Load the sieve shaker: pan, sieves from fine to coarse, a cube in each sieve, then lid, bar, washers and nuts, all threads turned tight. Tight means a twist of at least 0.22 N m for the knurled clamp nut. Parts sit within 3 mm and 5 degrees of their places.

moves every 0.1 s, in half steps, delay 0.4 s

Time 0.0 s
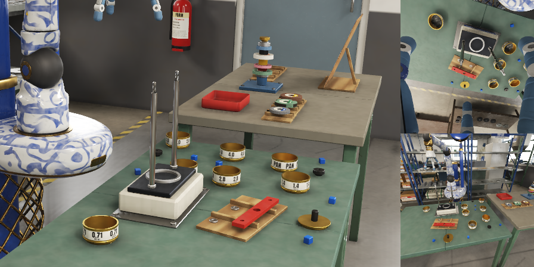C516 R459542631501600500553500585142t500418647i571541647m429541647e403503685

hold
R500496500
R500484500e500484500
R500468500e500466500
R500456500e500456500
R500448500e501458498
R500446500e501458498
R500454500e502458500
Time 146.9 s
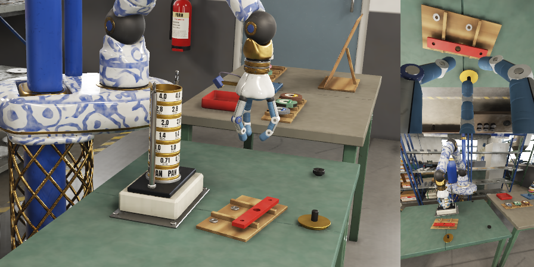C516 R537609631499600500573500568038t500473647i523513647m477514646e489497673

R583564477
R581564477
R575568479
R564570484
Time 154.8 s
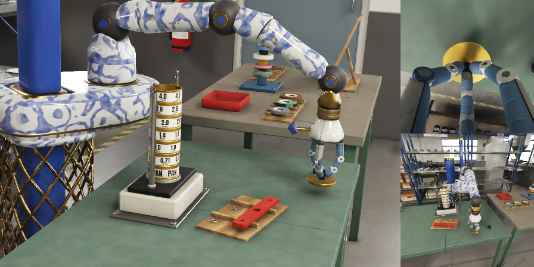C516 R589646674499600500549500587010t500487646i511506646m488507647e519549697

R417430476500506502500
R414434477500506502500
R412436477500508502500
R411436475500508502500
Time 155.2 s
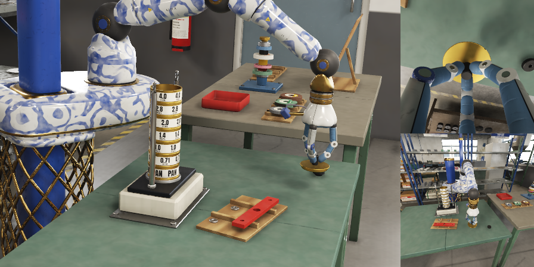C516 R582633672500600500551500586010t500487646i511506646m488507647e514531695

R413436475502506501500
R414436477502506501500
R413434475500508502500
R413432475500508502500
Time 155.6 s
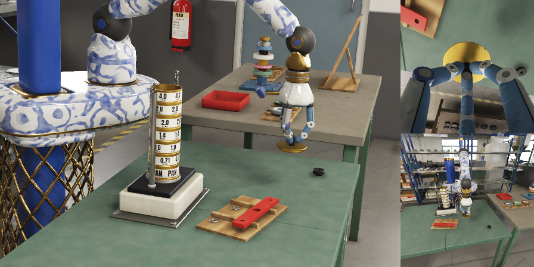C516 R566621667500600499554500584010t500487646i511506646m488507647e502511694

R415432476500506502500
R415432476500506502500
R418430478500508502500
R418430478500508502500
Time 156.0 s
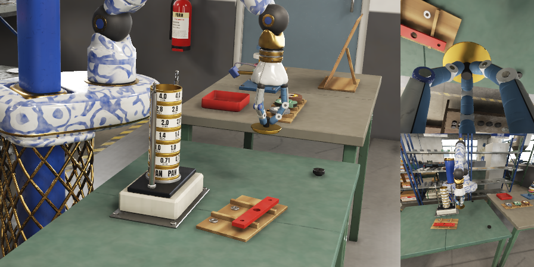C516 R546606661501600500559500581010t500487646i511506646m488507647e488497694

R417430476500506502500
R415434474500506502500
R411438475502508501500
R407446474502508501500
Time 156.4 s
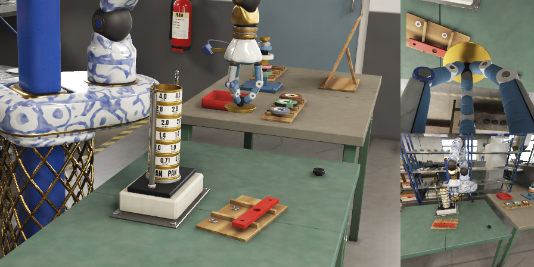C516 R528592656501600500563500577010t500487646i511506646m488507647e473486698

R404454473500508502500
R404468471500508502500i485490490m516489489
R408484472500508502500
R430506479500506502500
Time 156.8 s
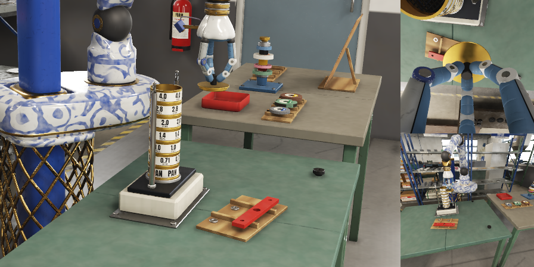C516 R513580652500600500567500575010t500487646i511506646m488507647e460480704

R458520488500504502500
R482516494
hold
hold
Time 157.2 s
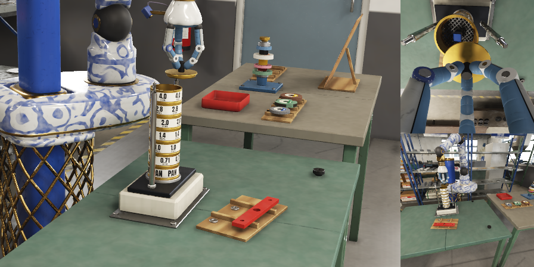C516 R490571645501600500571499570010t500486646i511506646m488506646e451477709

hold
R500508500
R496516501
R496518501
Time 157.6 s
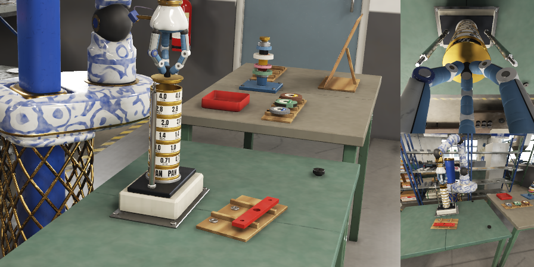C516 R485575644500600501573500569010t500486646i511506646m488506646e451477708

R498516500
R500514500
R500514500
hold
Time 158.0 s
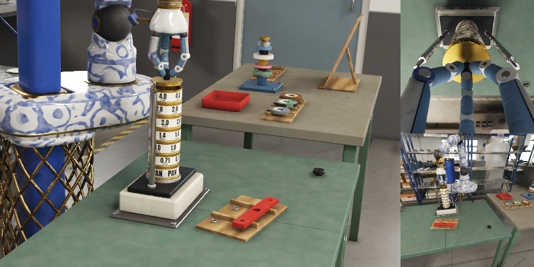C516 R484577644500600500573500569010t500486646i511506646m488506646e451477708

hold
hold
R500500500t500506497i492495495m508495495
Rt500501500i499500500m501500500
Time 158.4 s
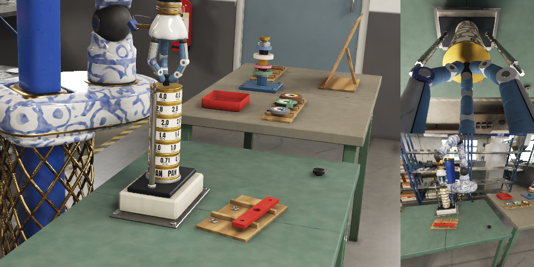C516 R484580644500600501573500569010t500486646i511506646m488506646e452478706

Rt500499500i501500500m499500500
Rt500498500i501501500m499500500
Rt500498499i502501499m499501499
Rt500497499i502501499m498501499
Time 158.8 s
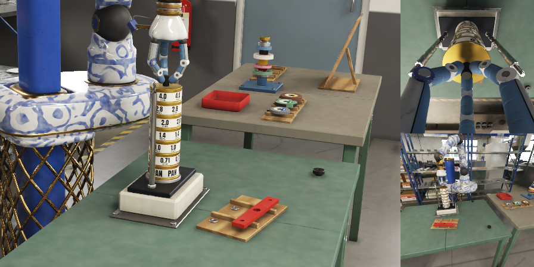C516 R484580644500600500573500569011t500486646i511506646m488506646e452478706

Rt500492500i508505500m493505500
Ri508505500m493505500
hold
Rt500498500
R500496500t500497500i503502500m497501500
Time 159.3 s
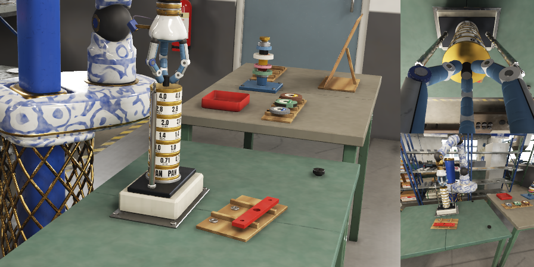C516 R484580644500600500573500569016t500483646i513507646m486508646e452478706

R500480500t500492500i507504500m493504500
R504464499500502500500t500488500i511506500m489506500
R516468492500508500500
R535486483500514500500
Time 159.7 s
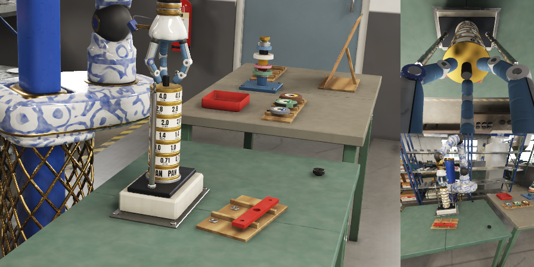C516 R484580644500600500573500569032t500476646i521512646m479512646e452478706

R557508471500524500500
R571524463500532500500
R574542465500536500500
R567554470498536499500
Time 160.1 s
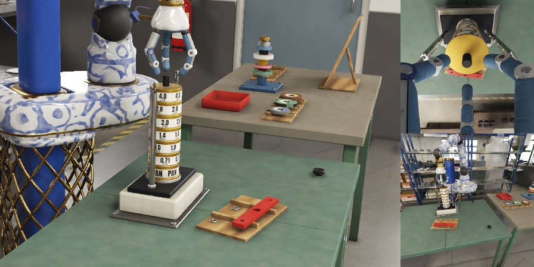C516 R486574642500600500575500566055t500464646i531517646m469518646e451477707

R558566477498536499500
R551574483498536499500
R548584486498536499500
R546590488498536499500
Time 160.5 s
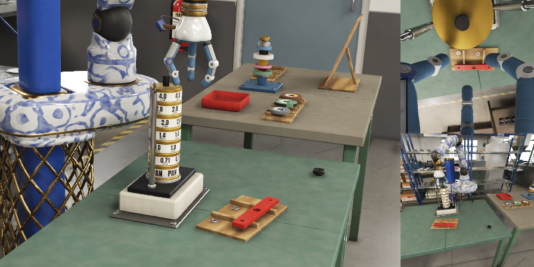C516 R499579636499600501587500550058t500463646i532518646m468519646e461482698

R550588485500538498500
R553584482500536498500e552556460
R558582477498536500500
R560578474498536500500
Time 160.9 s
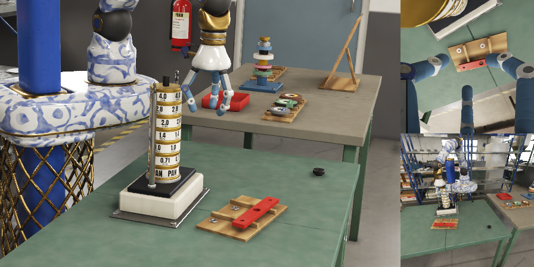C516 R512597632499600500597501522058t500463646i532518646m468519646e473490690

R562574476498536499500
R560572476498538499500
R558572477498538499500
R555574480498536499500
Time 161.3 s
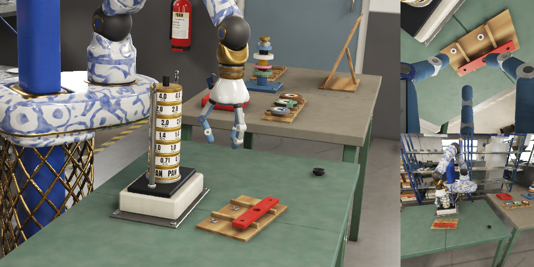C516 R522612629499600501600501499058t500463646i532518646m468519646e485502682

R551580481498534499500
R544582485500530498500
R529570491500520498500
R515552494498512499500
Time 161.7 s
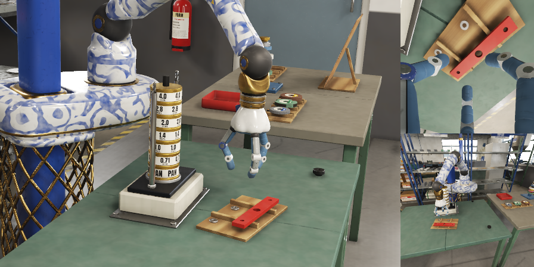C516 R536630623499600500595501469058t500463646i532518646m468519646e496518677

R503526497
hold
hold
hold
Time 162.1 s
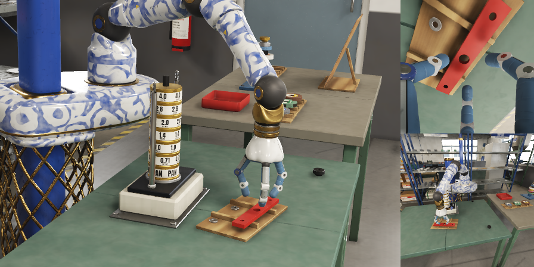C516 R544645621499600501588501452058t500463646i532518646m468519646e503536674

R502514500500500498500t500502500i498499500m502499500
R502526500t500504500i496498500m504498500
R500530500t500504500
R498526500500502500500t500504500i496498500m504498500
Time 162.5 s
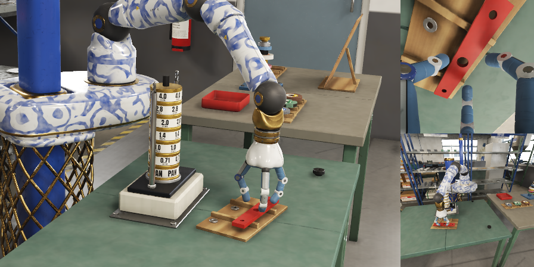C516 R544647621499600500587500451058t500463646i532518646m468519646e504538674

R500516500t500504500i496498500m504498500
R500506500t500504500i496498500m504498500
Rt500499500i496498500m504498500
Ri501500500m504497500
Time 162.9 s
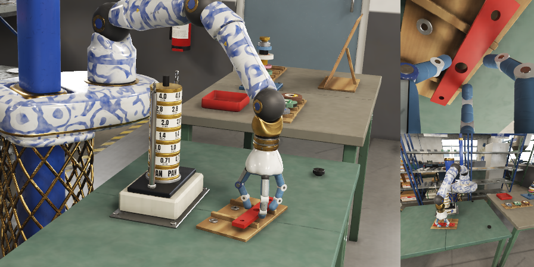C516 R544652621500600500587500451051t500467646i529516646m471517646e504541673

hold
Rm504497500
Rm504497500
Rt500502499i497499499m502498499
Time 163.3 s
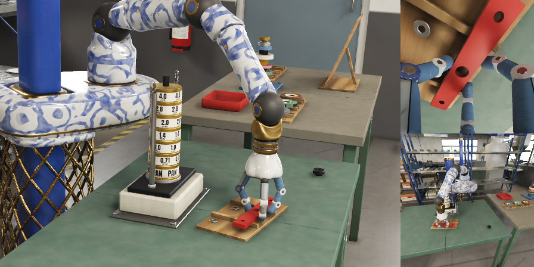C516 R544654621500600500587500450044t500469646i526515646m474516646e504543672

Rt500506499i493496498m505497498
Rt500507498i491495497m506496497
R500498500
R500490500t500507498i496496499m505495498
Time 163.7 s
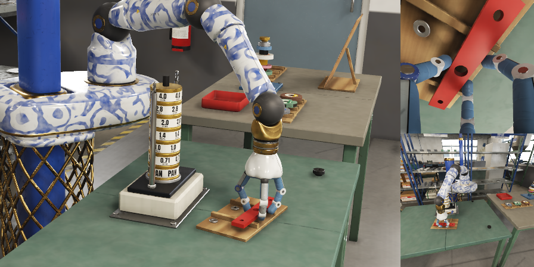C516 R544654621500600500587500450043t500467646i527515646m479513647e504543672

R500476500m503494498
R497454503500498500500t500508498
R489436507i499496499
R477420516500496500500
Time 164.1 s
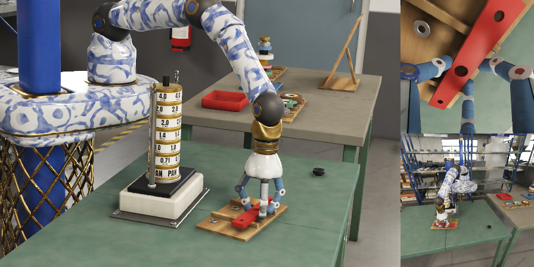C516 R544654621500600500587500450036t500469646i520513645m482513645e504543672

R463410524
R452406531502494501500t500507498m502494498
R447410534502492501500
R447412534500492502500i500495499m501493499
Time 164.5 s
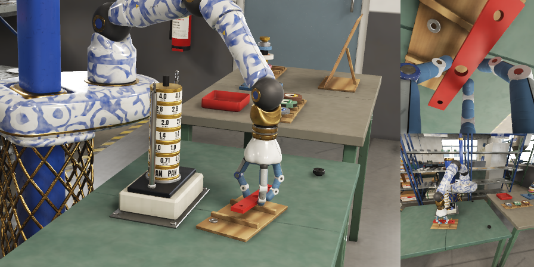C516 R543643622500600499587499451035t500469646i520513645m482512645e503535674

R447410534500494502500
R449408534500494502500
R451410533502492501500
R451410535502492501500
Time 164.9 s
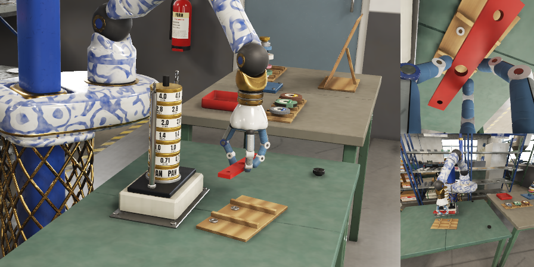C516 R533625628501600499590499456035t500468646i520513645m482512645e497515680

R451410535500494502500
R449408536500494502500
R447412536502494501500
R443416535502492501500i501496500m500494499
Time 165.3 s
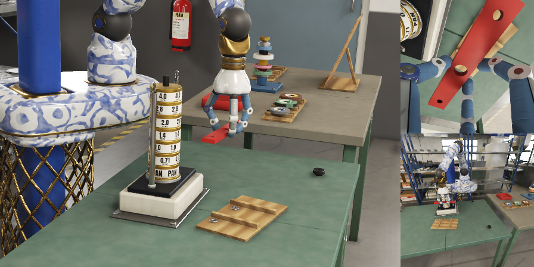C516 R522606635501600499592499460035t500468647i520512645m482511646e486498689

R439416534500492502500
R438424532501492504500
R441438529503494503500
R452460521502494501500
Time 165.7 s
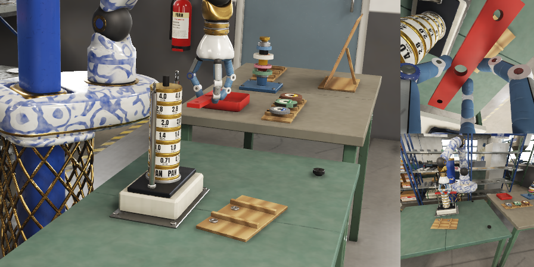C516 R511588643501600500593499464035t500468647i520512645m482511646e473486699

R464484513
R481496507500498502500
hold
hold
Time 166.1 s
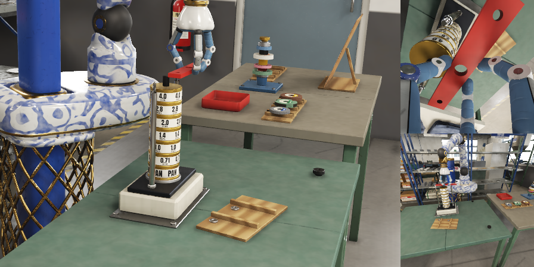C516 R500574648501600500595499469036t500468647i521512645m482511646e458478709

hold
R489500490500498502500
R476502479
R466502472500498502500
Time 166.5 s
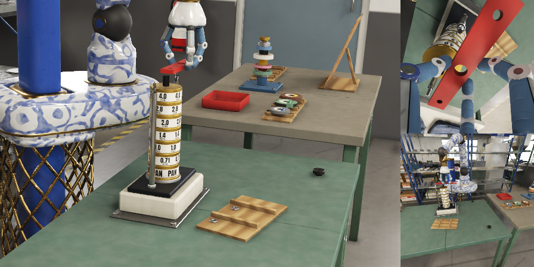C516 R495573650500600500596500471036t500468647i521512645m482511646e454477712

R463504470500498502500
R471510476
R482514486500500502500
R492508494
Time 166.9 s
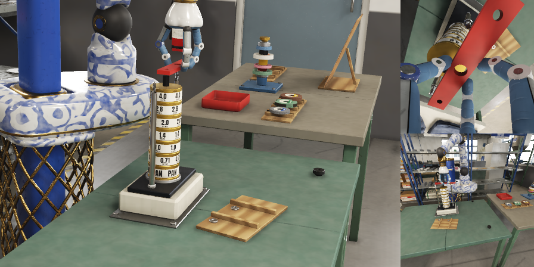C516 R493573648499600500596501472036t500468647i521512645m482511646e454477711

R498502499
hold
hold
R500500500
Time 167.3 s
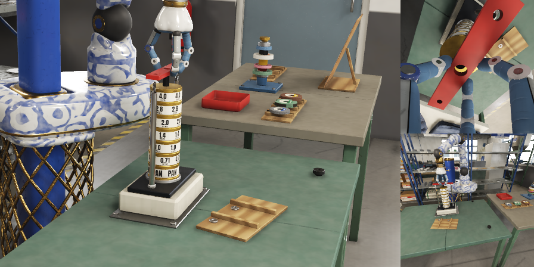C516 R487575643498600501596502473036t500468647i521512645m482511646e455478708

R500504502
R499508502
R500510502
R500510500
R500510500502500500500
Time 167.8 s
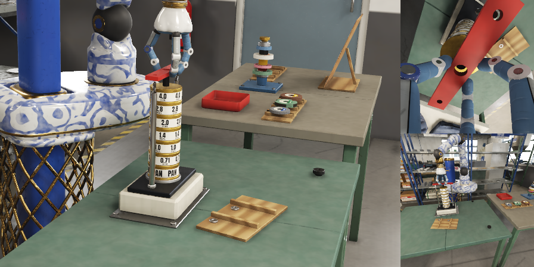C516 R487576643498600501596502473036t500468647i521512645m482511646e456478708

R500508500
R500508500
R500510500
R500510500
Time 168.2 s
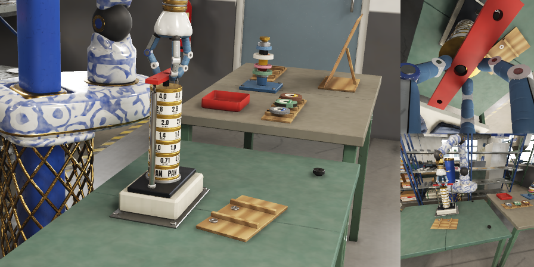C516 R487578643498600501596502473036t500468647i521512645m482511646e456478708

R500508500
R500508500
R500506500
R500504500
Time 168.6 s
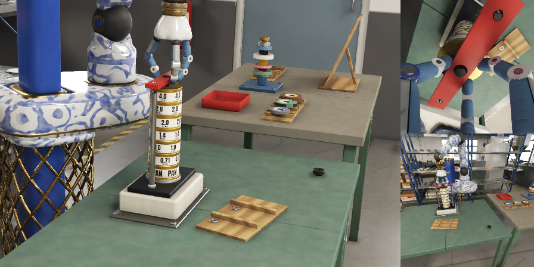C516 R487580643498600502596502473036t500468647i521512645m481511646e457479707

hold
hold
R500500500502498500500t500506498i501497500m501496499
Rt500502500i500499500m500499500
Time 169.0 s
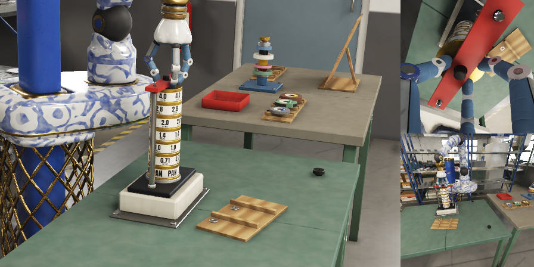C516 R487582643498600501596502473036t500468647i521512645m482511646e458479706

Rt500499500i501500500m499500500
R500496502t500499500i501501500m498501500
R500482502t500499499i502501500
R500468500t500498500i503501500m497501500
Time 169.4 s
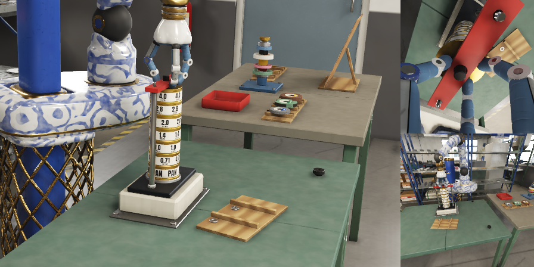C516 R487582643499600502596502473036t500468647i521512645m482511646e458479706

R500464498t500495500i507504500m493504500
R500470500i508504501m489506501
R500482500t500498500i507504501
Rt500501500
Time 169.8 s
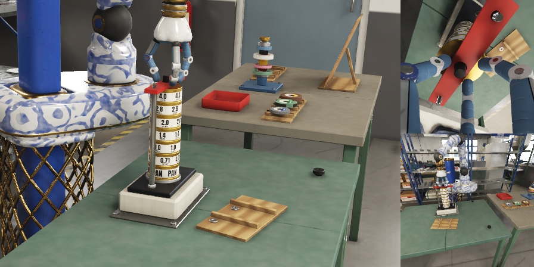C516 R487580643499600502596502474040t500466647i522513646m480512646e458479706

Ri503501500m497501500
R500500500m498501500
Ri501501500
Rt500494502i506504502m494504502
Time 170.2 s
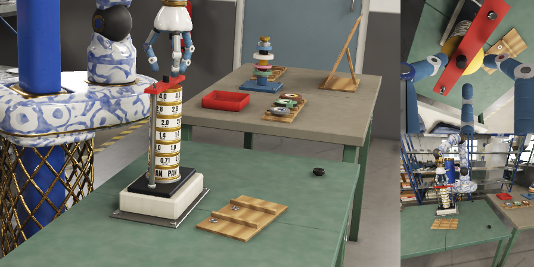C516 R487575643499600502596502474055t500461647i529517646m471517646e456478708

Rt500483503i518511504m482511504
Rt500468502i528516502m471516502
Rt500466499i530517499m469517499
Rt500472496i523513496m477513496
Rt500486497
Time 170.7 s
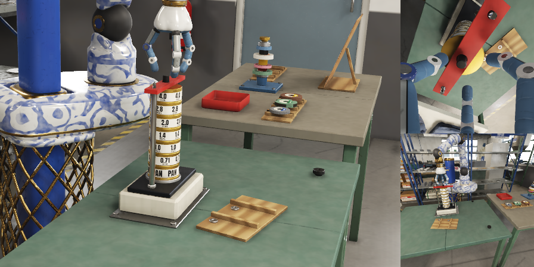C516 R487575643498600502596502474065t500459648i535520648m465520648e456478708

Rt500494498
hold
hold
R523494500498504500500t500506500i497499500m502499500
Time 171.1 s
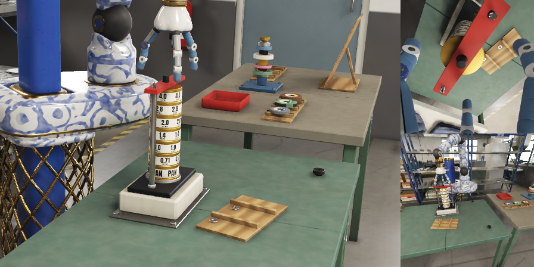C516 R487575643498600502596502474141t500421647i567539648m432539648e456478708

R550488502498510500500t500514500i492496500m507496500
R580492504500516500500i490494500m510494500
R596504504500520498500t500509500i490494500m509495500
R601524507498524499500t500506500i490494500m509495500
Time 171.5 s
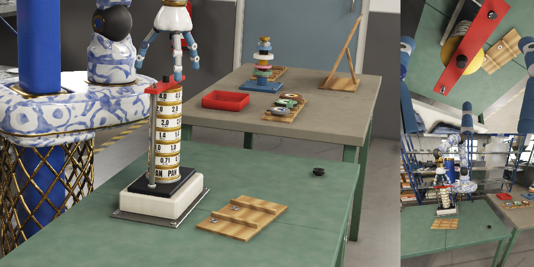C516 R487574643498600502596502473142t500418646i570541647m429541647e456478708

R594546511498526499500i490494500m509495500
R569574511500526498500t500504500i490494500m509495500
R542594512500524498500t500505500i490494500m509495500
R525604510498520499500t500507500i490494500m509495500
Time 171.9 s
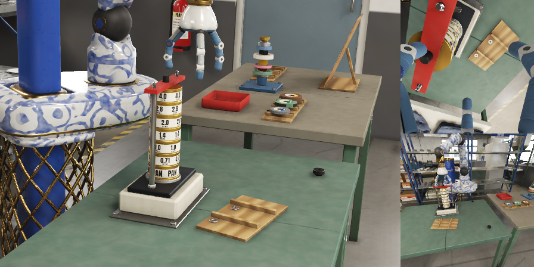C516 R504574644499600502592502461120t500433647i559534647m440534647e462480706

R520608507498518499500t500508500i496498500m510494500
R521608503500518498500t500508500i496498500m504498500
R527608499500518498500t500508500m504498500
R532606498498518499500t500498500i499499500m501499500
